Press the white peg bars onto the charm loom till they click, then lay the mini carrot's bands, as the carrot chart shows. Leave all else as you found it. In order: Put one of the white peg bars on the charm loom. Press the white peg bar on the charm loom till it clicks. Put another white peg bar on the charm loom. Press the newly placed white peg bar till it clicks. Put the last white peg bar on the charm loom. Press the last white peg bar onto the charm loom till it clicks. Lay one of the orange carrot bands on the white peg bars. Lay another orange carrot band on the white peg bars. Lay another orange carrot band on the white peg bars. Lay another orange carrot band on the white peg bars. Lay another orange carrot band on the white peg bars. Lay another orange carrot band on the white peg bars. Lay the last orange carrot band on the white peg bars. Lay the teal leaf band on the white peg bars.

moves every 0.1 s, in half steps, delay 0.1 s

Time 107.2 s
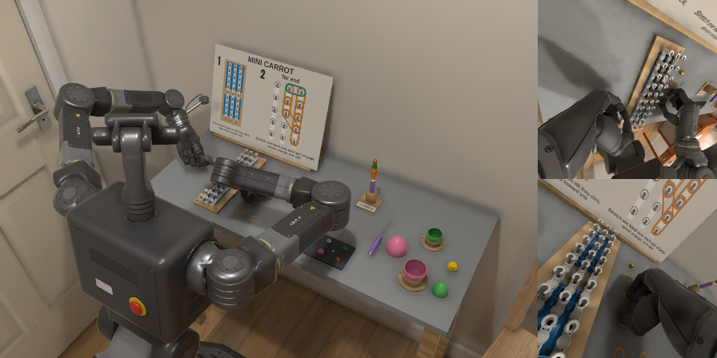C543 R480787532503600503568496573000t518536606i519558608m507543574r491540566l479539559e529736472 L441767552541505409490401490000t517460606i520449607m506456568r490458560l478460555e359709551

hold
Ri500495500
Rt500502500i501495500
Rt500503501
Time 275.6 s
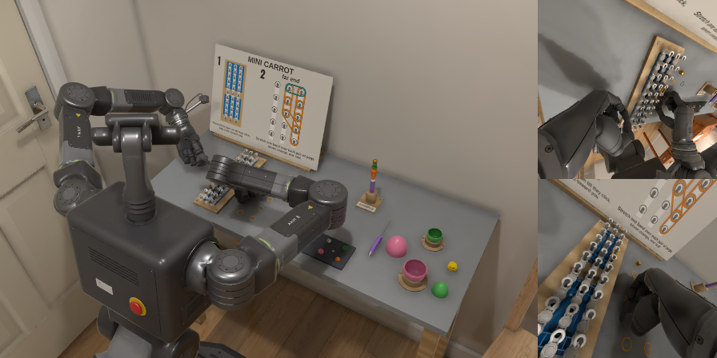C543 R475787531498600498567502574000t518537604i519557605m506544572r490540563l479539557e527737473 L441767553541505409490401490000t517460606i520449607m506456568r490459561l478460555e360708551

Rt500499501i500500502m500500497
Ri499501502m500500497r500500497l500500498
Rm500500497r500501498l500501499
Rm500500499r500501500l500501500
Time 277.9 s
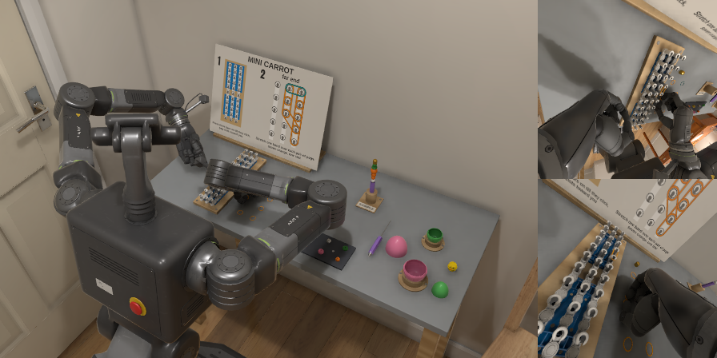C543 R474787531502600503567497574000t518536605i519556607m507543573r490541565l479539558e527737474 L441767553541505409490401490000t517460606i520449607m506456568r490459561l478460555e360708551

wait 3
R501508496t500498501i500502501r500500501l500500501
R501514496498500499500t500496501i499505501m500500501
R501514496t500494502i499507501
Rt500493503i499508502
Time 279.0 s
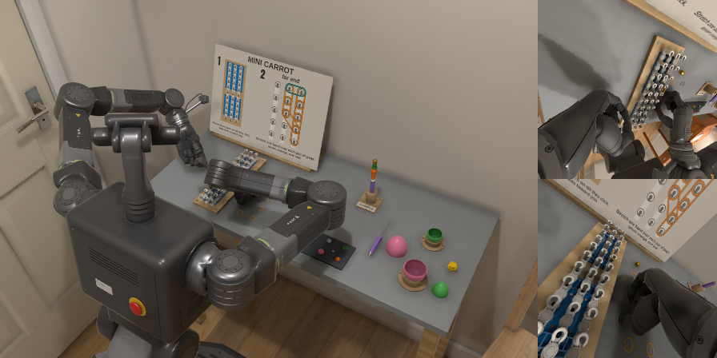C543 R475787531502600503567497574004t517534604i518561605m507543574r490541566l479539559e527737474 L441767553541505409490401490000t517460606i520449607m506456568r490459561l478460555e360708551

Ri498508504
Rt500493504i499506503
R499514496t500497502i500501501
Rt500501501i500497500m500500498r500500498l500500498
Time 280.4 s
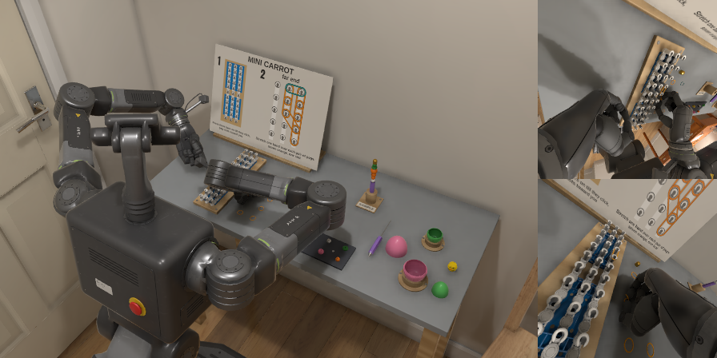C543 R475787531502600503567497574000t518536603i519557605m506543568r490541561l479540555e527737474 L441767553541505409490401490000t517460606i520449607m506456568r490459561l478460555e360708551

Rt500493503i499506503m500500502r500500502l500500502
R499512496t499492502i498509503m500500502r500500502l500500502
R499510496t499491504i498511503
Rt500490504i498511504m500500502r500500502
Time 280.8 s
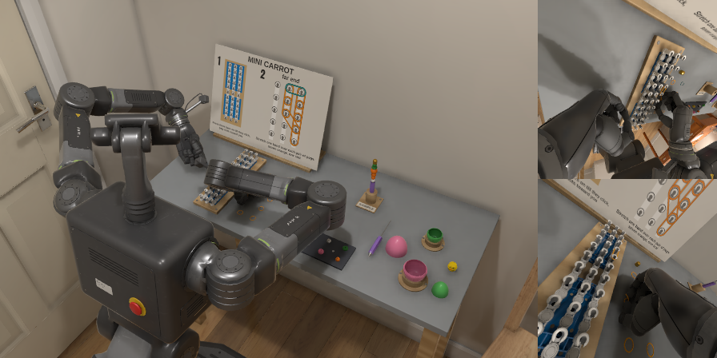C543 R474787531502600503567497574002t518534603i519558604m507543571r490541564l478540558e527737474 L441767553541505409490401490000t517460606i520449607m506456568r490459561l478460555e360708551

R502508494t500490504i498511504m500500502l500500501
R502508494t500490504i498509503
Rt500491504i498509504
Rt500492503
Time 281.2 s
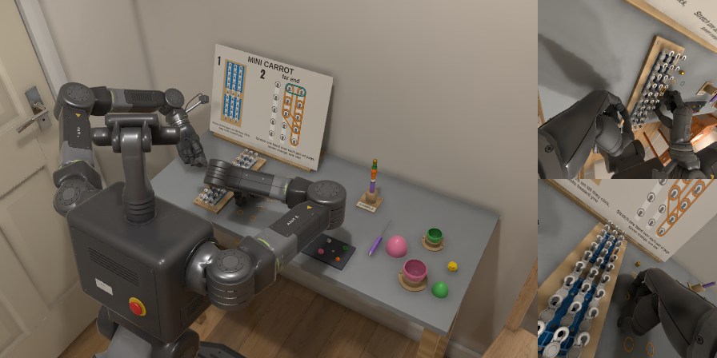C543 R474787531502600502567497574012t517529604i518567606m507543574r490541566l478540559e527737474 L441767553541505409490401490000t517460606i520449607m506456568r490459561l478460555e360708551

Rt500496502i500501501
Rt500501501i500496500m500500498r500500498l501500498
Rt501506499i501493498m500500497r500500497
Rt501508499i501491497m500500497l501500497
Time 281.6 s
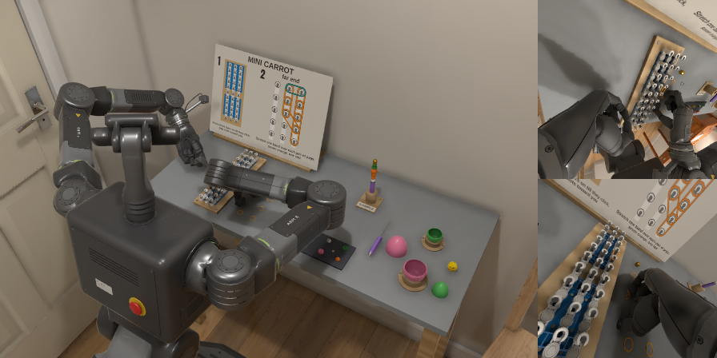C543 R474787531502600502567497574014t517526605i517567607m507543573r490541565l479540558e527737474 L441767553541505409490401490000t517460606i520449607m506456568r490459561l478460555e360708551

Rt501507499i501493498m500500497r500500497
Rt500502501i500497500m500500497r500500497l500500498
Ri500500502m500500497l500500498
Rt500498503i499502503m500500497r499500497l500500498
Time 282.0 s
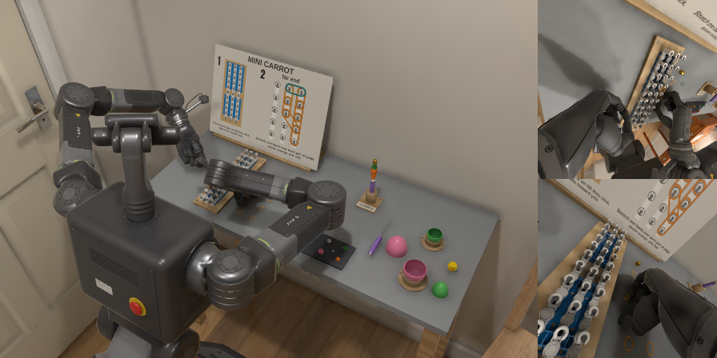C543 R474787531502600502567497574004t517533603i519560604m507543569r491541561l479540556e527737474 L441767553541505409490401490000t517460606i520449607m506456568r490459561l478460555e360708551

R501494496r499501498l500501498
R501480496m500501499r499501499l500501499
R501468498t500499502m500500502r500501501l500500501
R501464498t500495501i499506501m500500506r500499504l500499503
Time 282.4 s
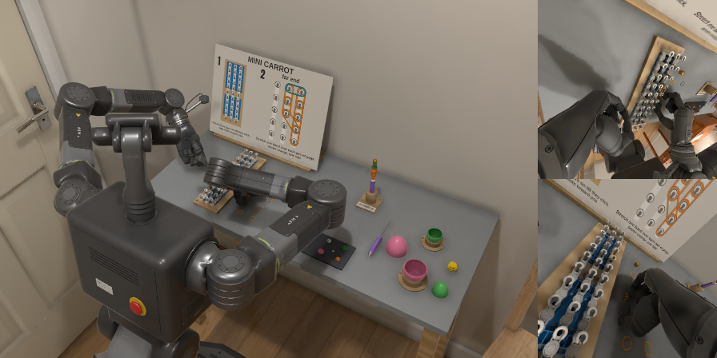C543 R474785531502600502567498574007t517531606i518562607m507544567r490541559l478541554e527737474 L441767553541505409490401490000t517460606i520449607m506456568r490459561l478460555e360708551

R501476498m499500507r500499504l500499503
R501490496
Rr500500502l501500502
Rm500500501r500500502
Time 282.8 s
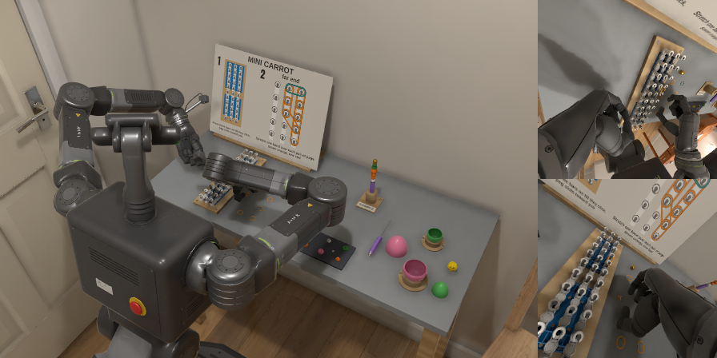C543 R475782530502600502567497574014t517527606i517567608m506544574r490540563l478540557e527735474 L441767553541505409490401490000t517460606i520449607m506456568r490459561l478460555e360708551

Rt500504500i500496500r500500503l501500503
R502498501t500505500i500495500
R501498502502502499500i500495500
R503498505i501495500
R503498505502502499500
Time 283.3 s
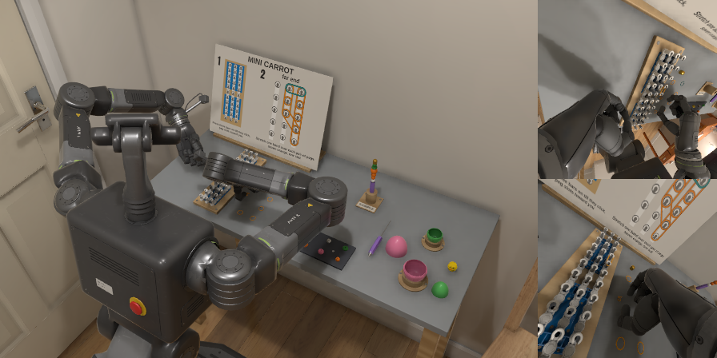C543 R475781531502600502567497574008t517531606i518564608m506543574r490540566l479539560e527735474 L441767553541505409490401490000t517460606i520449607m506456568r490459561l478460555e360708551

R503498505502502499500t500501500
R503498503t500502500
R503498503503500497500
R503498503t500501499i500496499m500500499r500500499l500500499
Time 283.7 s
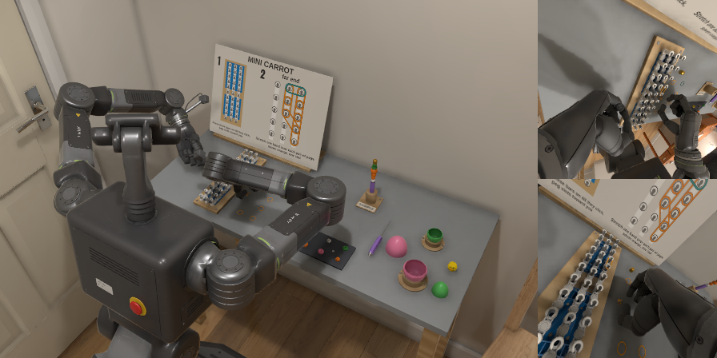C543 R475781532503600504568495573005t517532607i518560608m506543574r490540566l479539560e526735475 L441767553541505409490401490000t517460606i520449607m506456568r490459561l478460555e360708551

R503498505502502499500t500501500i500499500m500500501r500500499
R503498505502502499500t500501499i500498499m500500499
R503498503502502499500t500501500i500501500m500500501r500500501
R501498502502502499500r500500501
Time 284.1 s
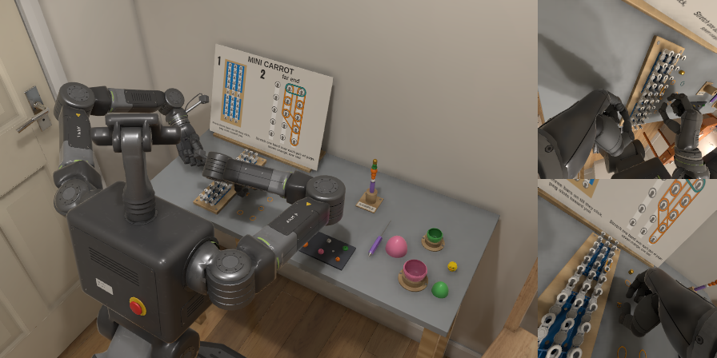C543 R476781534505600505569493572002t517534606i518559608m506543574r490540565l479539559e526735475 L441767553541505409490401490000t517460606i520449607m506456568r490459561l478460555e360708551

R501502502502502499500
R501506502
R502508501
R501508498
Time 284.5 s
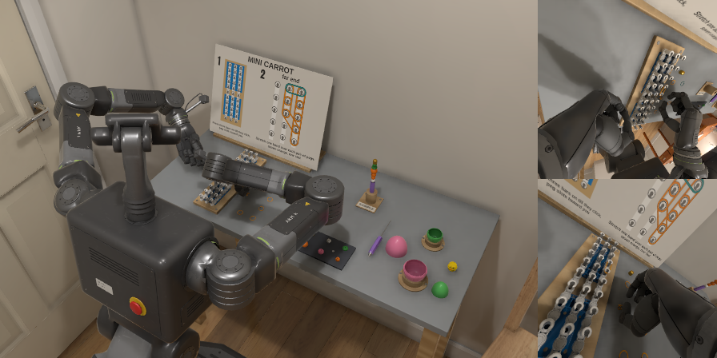C543 R476782535506600506569491572002t517535606i518559608m506543574r490540566l479539559e525735475 L441767553541505409490401490000t517460606i520449607m506456568r490459561l478460555e360708551

R501510496
R501510496
R501510498
R499510498
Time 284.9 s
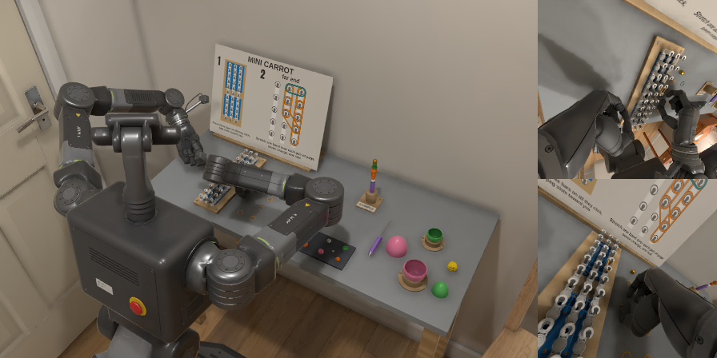C543 R476784535506600506569491572002t517535606i518559608m506543574r490540566l479539559e525736475 L441767553541505409490401490000t517460606i520449607m506456568r490459561l478460555e360708551

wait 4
Rt501499501
hold
hold
hold
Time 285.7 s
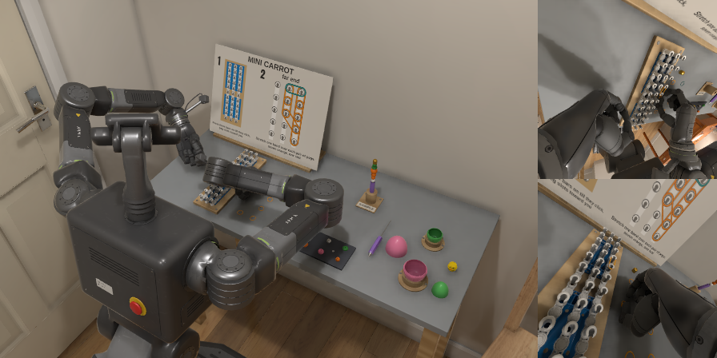C543 R476786535506600506569491572002t518534607i518559608m506543574r490540566l479539559e525737475 L441767553541505409490401490000t517460606i520449607m506456568r490459561l478460555e360708551

R501492498t500497500i500503500
R501486498i499503500
R501482498t499497500
R501482498t499499500
hold
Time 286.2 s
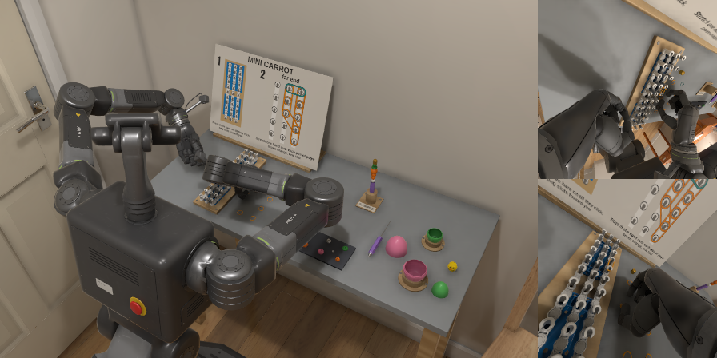C543 R476784535506600506569491572006t518532606i518562608m506543575r490540566l479539559e525736475 L441767553541505409490401490000t517460606i520449607m506456568r490459561l478460555e360708551

Rt500501500 Li500501499
R501498496
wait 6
R495498495495500505500
R490500491492500508500 Li500502499
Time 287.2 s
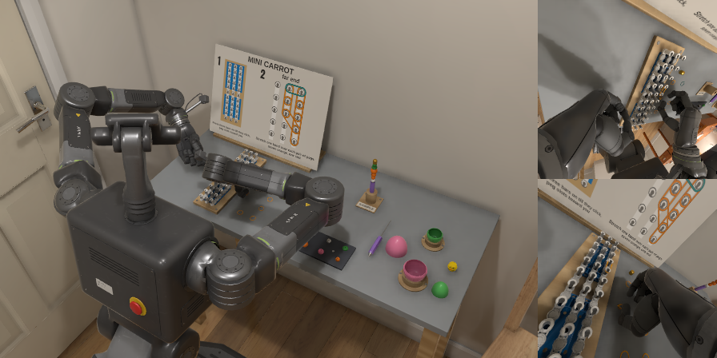C543 R476783535506600506569491572006t517532607i518562608m506543575r490540566l479539559e525736475 L441767553541505409490401490000t517460606i520448607m506456568r490459561l478460555e360708551

R490502491491500510500e498500501
R493506494494500507500
R497506497497500503500
R499510498
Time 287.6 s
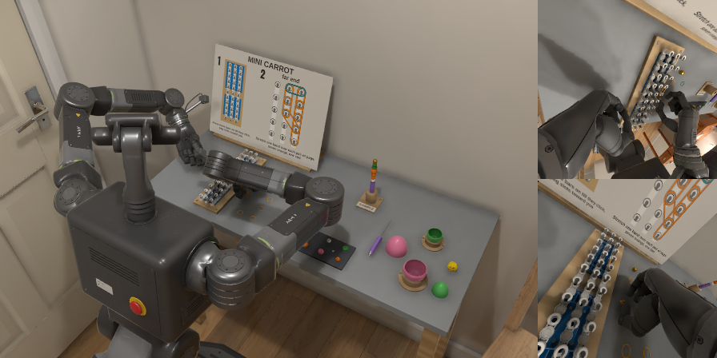C543 R474783534501600501570499572006t517532607i518562608m506543575r490540566l479539559e525736475 L441767553541505409490401490000t517460606i519449607m506456568r490459561l478460555e360708551

R499508496
R498504493
R496500493
R496500493
